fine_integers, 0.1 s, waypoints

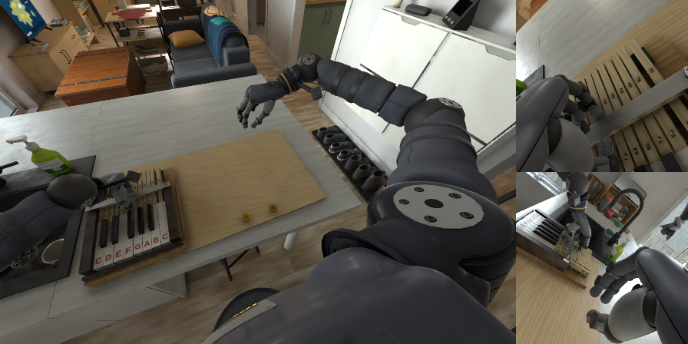R 519 -281 1132, 11 42 -90, 24 87 43, 14, tips 15 32 124, 24 61 125, 6 61 126, -10 40 66, -21 39 59. L 589 123 973, 0 0 -100, -99 17 0, 12, tips 18 -28 107, 18 -66 108, 6 -44 69, -10 -41 60, -21 -39 55. Base. Camera 113 -42 1497, 51 -34 -79, -55 -83 0
51949,-28132,113226,4005,29805,6766,1417,1517,3191,12422,2363,6083,12540,592,6135,12572,-1007,4046,6564,-2115,3947,5898,58924,12307,97331,20259,-23997,-79,1209,1797,-2773,10680,1812,-6552,10821,642,-4411,6915,-996,-4130,6009,-2146,-3893,5494,0,0,0

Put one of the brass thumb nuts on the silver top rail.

51966,-28174,113162,4005,29804,6767,1364,1516,3225,12495,2342,6037,12523,590,6142,12569,-1010,4044,6567,-2083,3952,5909,58989,12339,97339,20193,-23913,-162,1238,1791,-2783,10672,1870,-6530,10821,643,-4377,7342,-1005,-4052,6317,-2113,-3914,5688,1,0,-1
